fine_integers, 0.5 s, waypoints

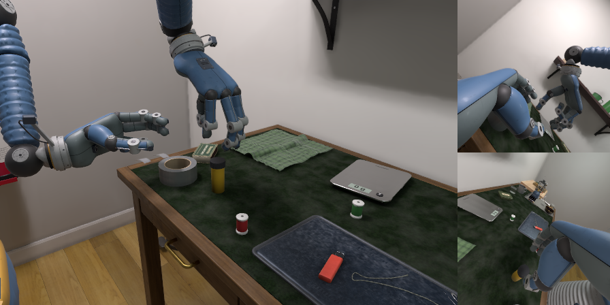R 706 -21 170, -1 -1 -100, -18 -98 2, 80, tips 26 22 198, 42 128 200, 11 127 199, -19 65 107. L 588 105 172, 50 -86 -4, -86 -49 -14, 80, tips 27 -22 198, 42 -128 200, 11 -127 199, -18 -65 106. Camera 94 -586 482, 69 60 -40, 65 -76 0
70595,-2089,16978,31133,-2894,-150,7989,2647,2188,19798,4167,12792,19977,1082,12742,19945,-1862,6456,10653,58764,10525,17247,15833,-10617,16514,7956,2653,-2207,19799,4165,-12771,19976,1076,-12736,19938,-1821,-6466,10642

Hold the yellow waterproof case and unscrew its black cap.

70684,-1446,15135,31265,-3042,1,8035,2664,2168,19799,4165,12822,19979,1158,12772,19947,-1862,6528,10657,57969,9966,16823,15414,-10069,16805,8006,2623,-2109,19809,4171,-12796,19978,1074,-12757,19941,-1823,-6543,10638
